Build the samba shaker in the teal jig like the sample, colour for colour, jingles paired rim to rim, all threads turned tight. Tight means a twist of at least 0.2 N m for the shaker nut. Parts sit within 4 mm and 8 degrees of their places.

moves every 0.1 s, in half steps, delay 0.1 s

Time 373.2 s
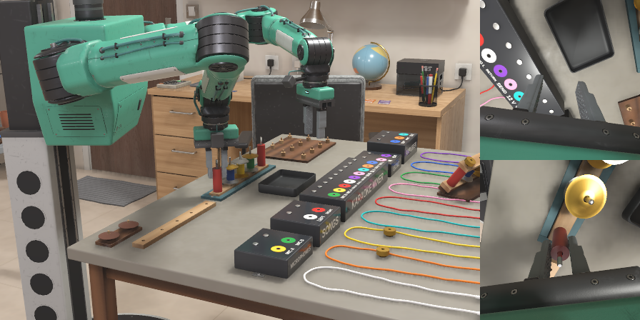C516 R484630664500600500599500513035e497537580 L549606678500600500455500589048e523544764

hold
R503502500
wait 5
R503500500
hold
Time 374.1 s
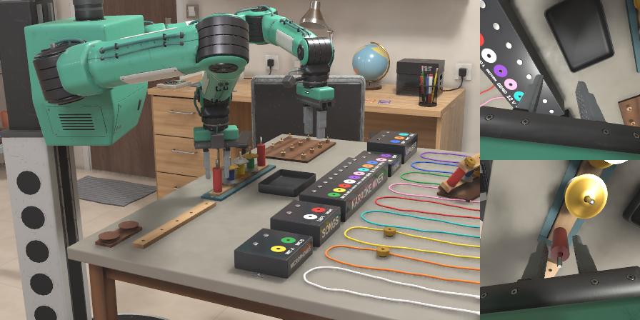C516 R484630664500600500599500513037e497538580 L549606678500600500455500589048e523544764

R502502499
hold
R503498500
R503468500
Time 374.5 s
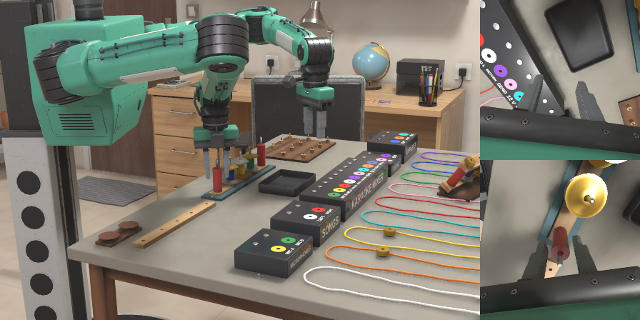C516 R484630664500600500599500513037e497538580 L549606678500600500455500589048e523544764

R503436498500500500510
R514424482
R528428464
R547456439e452460436
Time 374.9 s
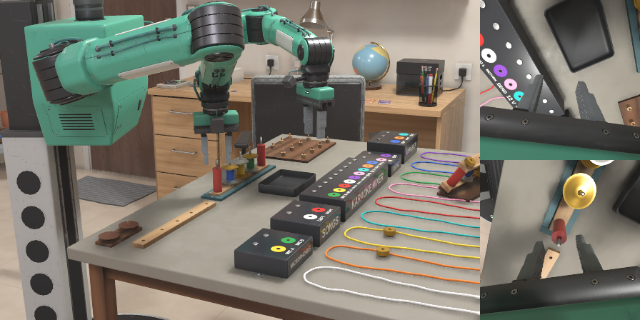C516 R485618663500600500599500513047e494531576 L549606678500600500455500589048e523544764

R561486421e447480427
R565502413e446496425
R568502414e445500431
R571502419e449500439
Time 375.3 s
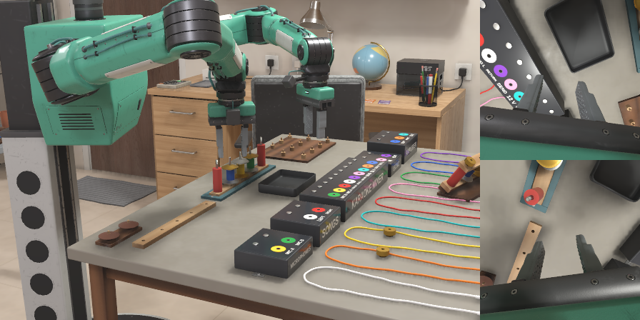C516 R496612647500600500599500513047e483529560 L549607678500600500455500589048e523544764

R577504422e455502451
R581508429e465502464
R586510435e474504472
R592512443e485504484
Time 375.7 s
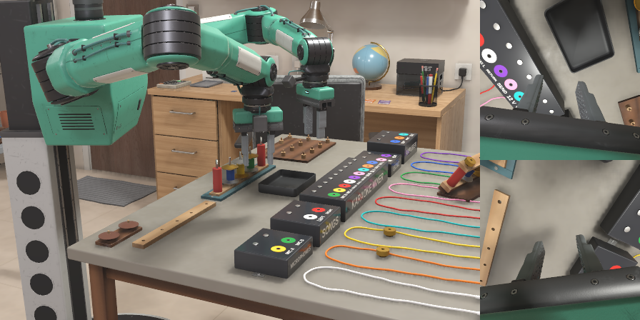C516 R512612630500600500599500513047e476532551 L549606678500600500455500589048e523544765

R596514448e495504494 L500504497500502500500
R598514451e500500500 L486508488500516500500
R599514453 L469512476500530500500
R599514453 L462514469500536500500
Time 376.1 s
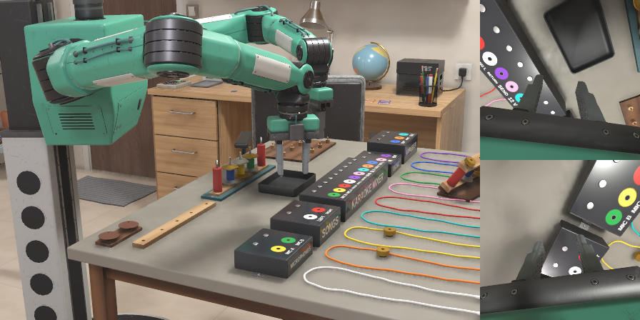C516 R534615616499600500599501513047e478536552 L546607676500600500462500592048e523545763

R598514451 L460514467500538500500
R598514451 L460514467500538500500e500484487
R598516454 L460514467498538501500
R598522454 L460514467500538503500
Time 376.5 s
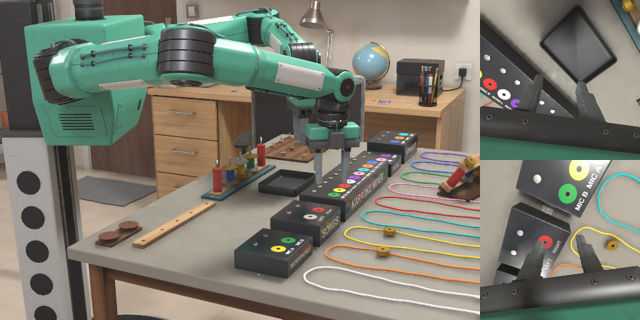C516 R552617607499600500599501513047e483541556 L538609670501600500486500599048e524545760

R596532455 L462514469501538502500
R587552459e524524529 L462514469500538500500
R576566465e523526530 L460514467500536500500
R560564473 L460514467500536500500
